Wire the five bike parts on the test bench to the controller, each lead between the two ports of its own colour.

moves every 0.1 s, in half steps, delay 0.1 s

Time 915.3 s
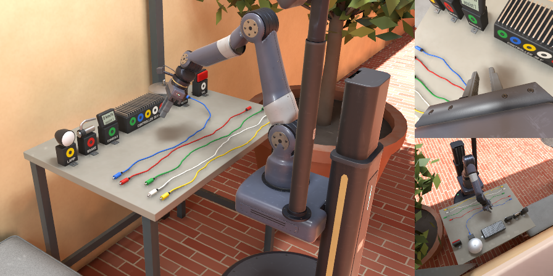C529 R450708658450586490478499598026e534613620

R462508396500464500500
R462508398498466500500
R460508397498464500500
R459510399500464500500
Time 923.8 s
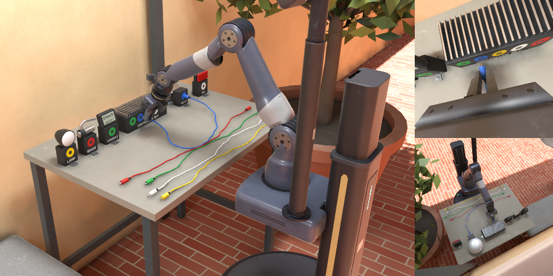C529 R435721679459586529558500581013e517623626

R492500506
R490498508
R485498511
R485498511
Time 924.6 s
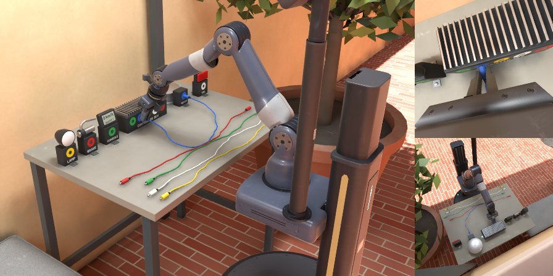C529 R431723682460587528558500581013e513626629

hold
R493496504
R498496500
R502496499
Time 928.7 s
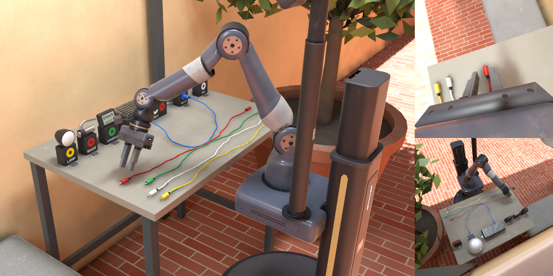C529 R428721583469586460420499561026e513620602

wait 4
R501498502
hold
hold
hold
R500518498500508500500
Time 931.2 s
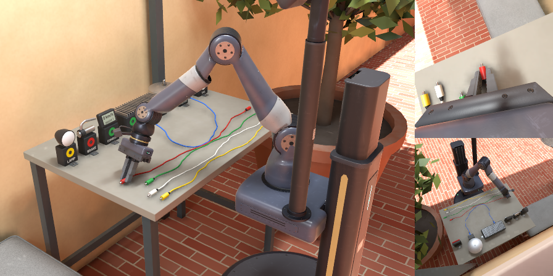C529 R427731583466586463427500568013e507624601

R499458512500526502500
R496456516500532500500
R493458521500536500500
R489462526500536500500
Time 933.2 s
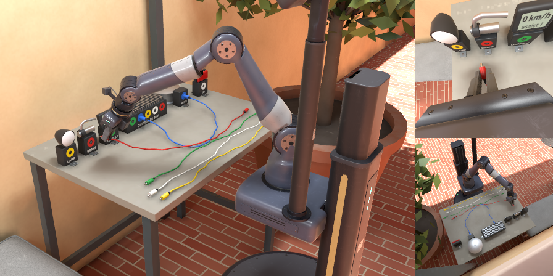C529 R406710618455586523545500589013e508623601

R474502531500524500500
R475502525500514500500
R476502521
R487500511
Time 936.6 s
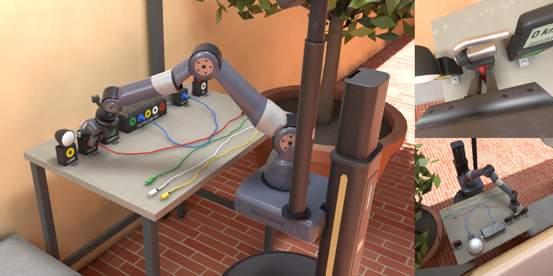C529 R392722630458586529559501581014e493638605

R502498499
hold
hold
hold
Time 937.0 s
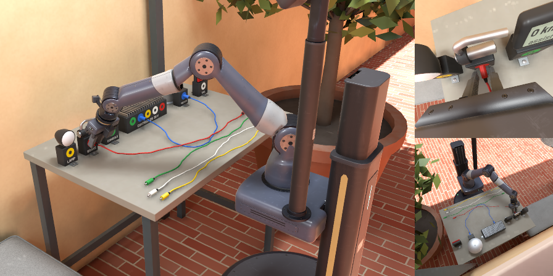C529 R393722630459586529559501581026e493637605

R516482500
R533466502
R552458513500504502500
R572460526500510500500
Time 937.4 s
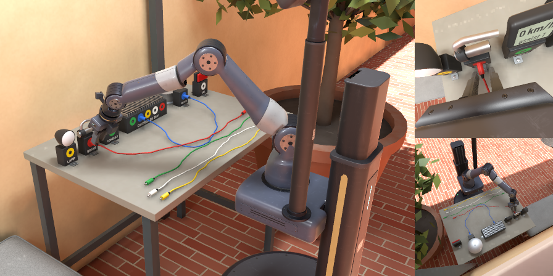C529 R397718630458586529559501581026e496634605

R587466538500518500500
R594472546500526500500
R599478551500528500500
R598482553500528498500
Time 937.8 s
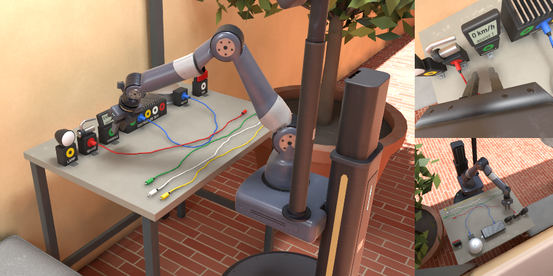C529 R416712638463586535570501571026e509623606

R599486556499528498500
R595488557498528500500
R597492559500528500500
R599494560500528500500
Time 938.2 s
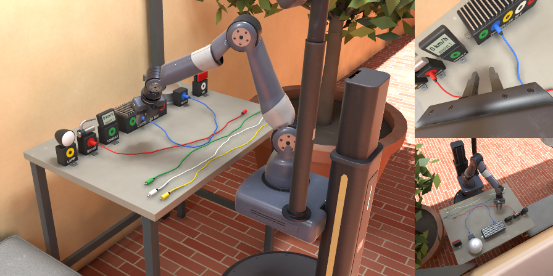C529 R437709650471586541583502555026e521616608

R597494559500528498500
R594496561500528498500
R594498561498528500500
R596500563498528500500
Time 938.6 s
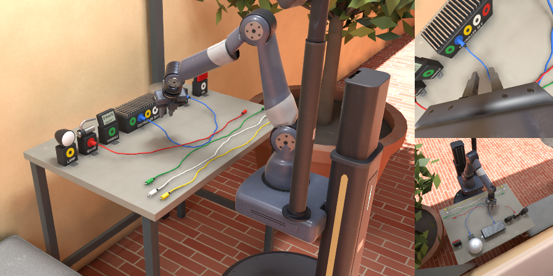C529 R458709663480587546593501537026e532612609

R594502563500528498500
R594502563500528498500
R594502563500528500500
R591504564500528500500
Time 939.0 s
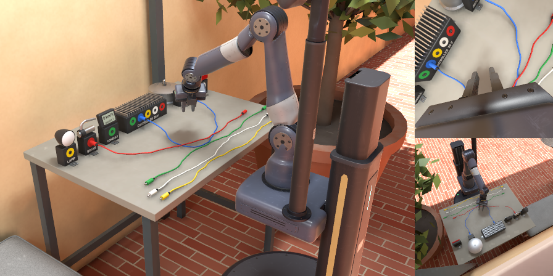C529 R478709676490587548599502517026e540609611

R591508564500526498500
R593508564500526498500
R591508564500528500500
R591510566500528500500
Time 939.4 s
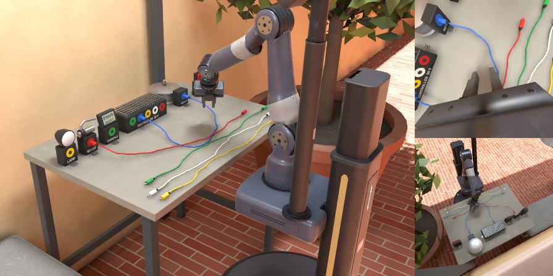C529 R498711689500587549600501497026e545609614

R588514567500528500500
R588516567500528500500
R584520566499526498500
R583522566500526498500
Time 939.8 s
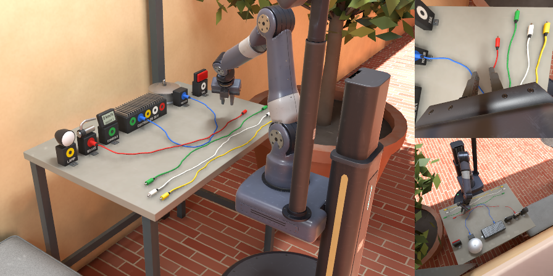C529 R518714703510588547597502476026e546610620

R568524558500520498500
R557524551500514500500
R537522540500508500500
R522518528
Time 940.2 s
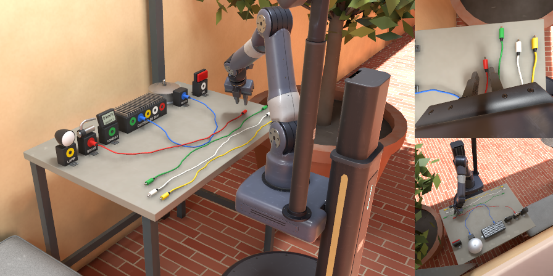C529 R532720715517588545593501463026e547613630

R509512513
hold
hold
hold
hold
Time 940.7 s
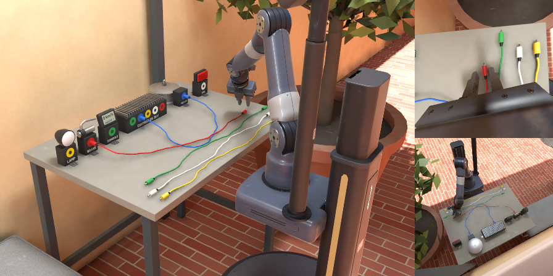C529 R533722718517588545593501463026e547615634

hold
R500500498
R499500498
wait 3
R502508500500508500500
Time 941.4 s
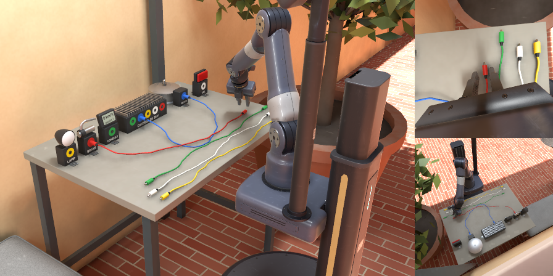C529 R533722718517588545593501463026e547615634

R503520503500518500500
R501524504500520500500
R501524504500518500500
R501528504500512500500
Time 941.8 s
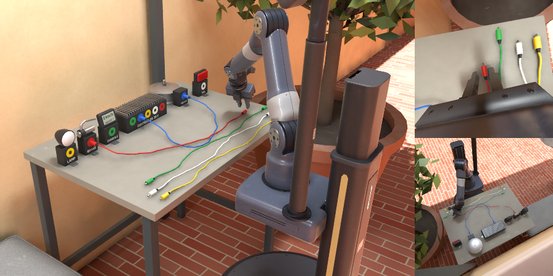C529 R533725718522588543589501454026e545617638

R501534502
R502530500
R502520500
R500508498
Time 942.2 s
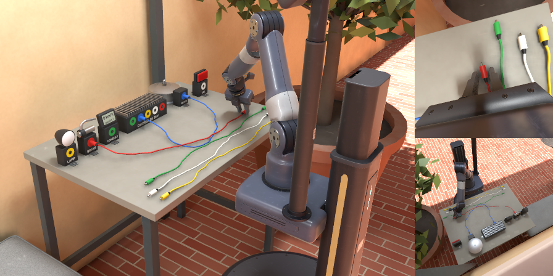C529 R533732719524588542586501449026e542620642

R500504498
hold
R500504498500500500474
hold
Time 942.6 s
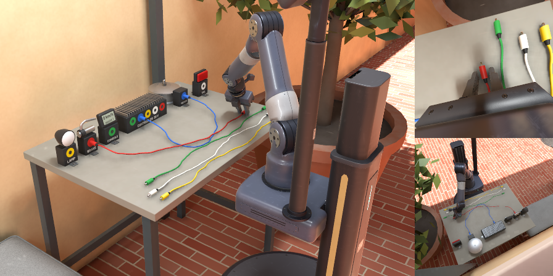C529 R534732719524587542586501449026e542620643

hold
hold
hold
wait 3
R491486502500498500500
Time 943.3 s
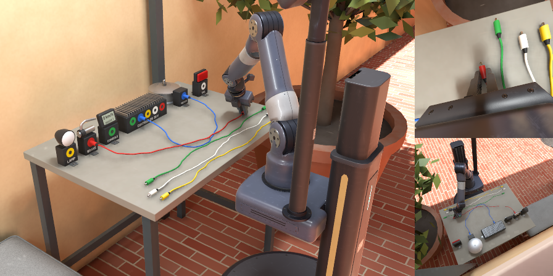C529 R533732719524587542586501449013e542620643

R483468502500494500500
R475452502500484500500
R467448502500472500500
R459448500500466500500
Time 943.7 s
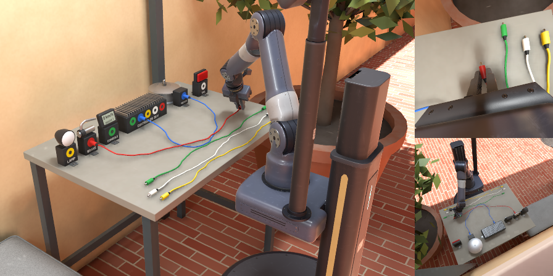C529 R529725720521587544590501456013e543618639

R451448496500464500500
R446450493500462500500
R444454492500462502500
R442460492500464502500
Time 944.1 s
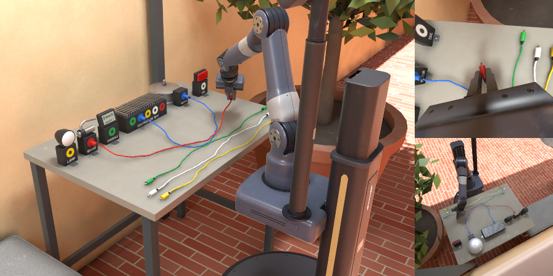C529 R518715719508587548599500483013e544614632

R438464491500462500500
R435470488500462500500
R435472486500464500500
R434476484500462500500
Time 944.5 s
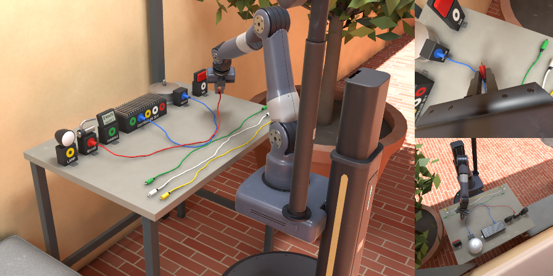C529 R505707717495587548599500510013e544613628

R430480483500462502500
R430486485500462502500
R432490483500462500500
R432494483500464500500
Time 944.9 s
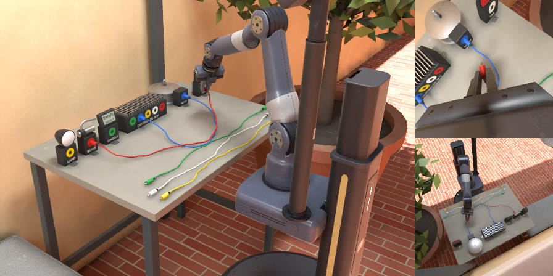C529 R489704713481587545592500538013e542613627

R433496481500464502500
R433502481500462502500
R431506481502462500500
R435512482500464500500
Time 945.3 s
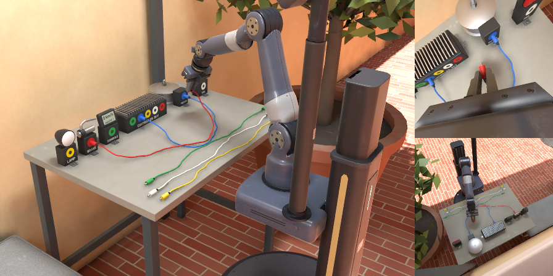C529 R474703710469587538578500562013e538614628

R435516482500464500500
R442522484500470502500
R452526484500480502500
R464526489500490500500
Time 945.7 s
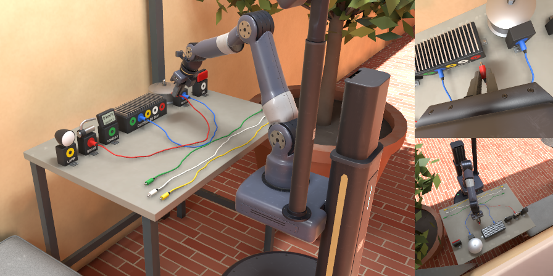C529 R460708706461587530561500579013e532618632

R475524492
R487512495
hold
R502498500
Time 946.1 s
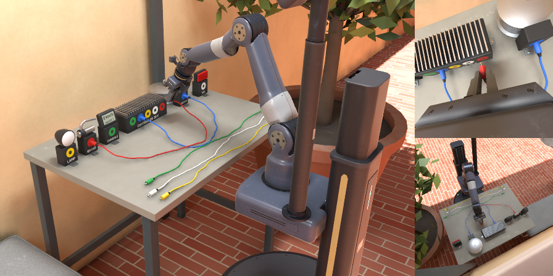C529 R455712705461587529559500581013e528620634

hold
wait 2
R502498499
R504498499
hold
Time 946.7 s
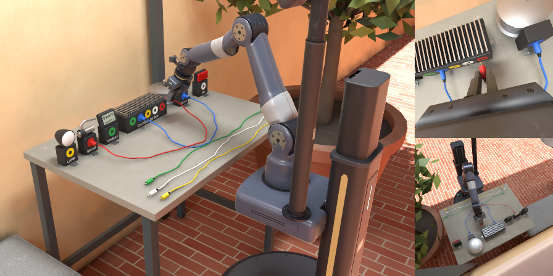C529 R456712705460587529559500581013e528620635

hold
hold
R500518502
R497536503
R495542505501498502500
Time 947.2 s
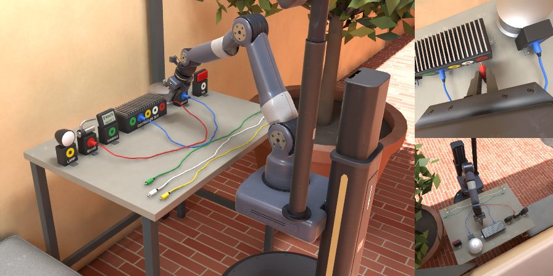C529 R456713705460587529559500581013e528621635

R493538504
R493528504
R493518504
R493508504
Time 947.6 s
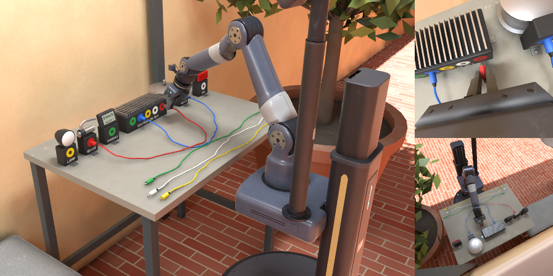C529 R454721706459587529558500581013e525624639

R492502506
R488498507
R485496509
R485496511
